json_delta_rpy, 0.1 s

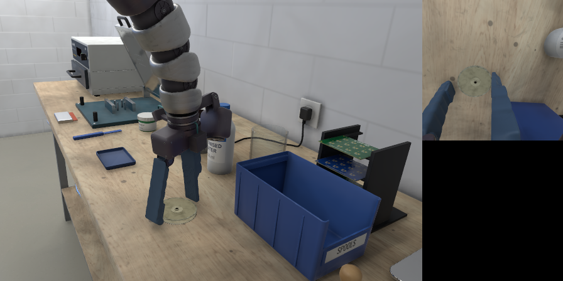R 630 41 23, 13 5 -99, 93 34 14, 99. Camera 321 -526 416, 50 79 -37, 85 -52 4

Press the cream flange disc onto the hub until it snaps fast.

{"arm": {"position": {"x": -9.0, "y": -3.8, "z": 1.9}, "rotation": {"roll": -0.8, "pitch": 1.7, "yaw": 0.5}}}
